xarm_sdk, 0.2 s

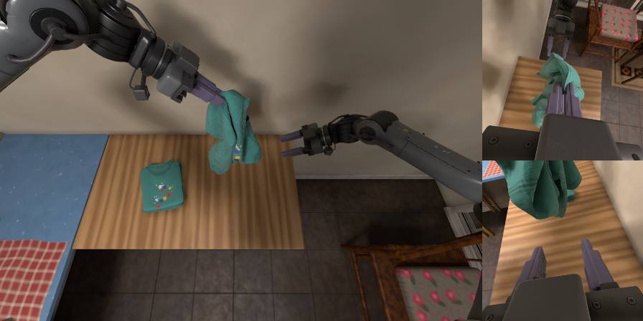R 539 -157 330, 0 85 -53, 100 0 0, 50. L 520 52 597, 0 -71 -70, -100 0 0, 4. Base. Head 0 66. Camera 219 0 924, 41 0 -91, 0 -100 0
right.set_servo_cartesian([538.9, -156.6, 330.0, -179.9, -58.1, 89.8])
right.set_gripper_position(453)
left.set_servo_cartesian([520.0, 52.1, 596.9, 179.8, -45.3, -89.8])
left.set_gripper_position(34)
base.move(0.0, 0.0, 0.0)
head.move(0.0, 65.9)

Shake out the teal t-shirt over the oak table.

right.set_servo_cartesian([540.4, -155.8, 330.8, -180.2, -58.3, 90.1])
left.set_servo_cartesian([521.2, 53.4, 611.5, 179.9, -45.0, -89.9])
left.set_gripper_position(0)
base.move(-0.1, 0.0, 0.0)
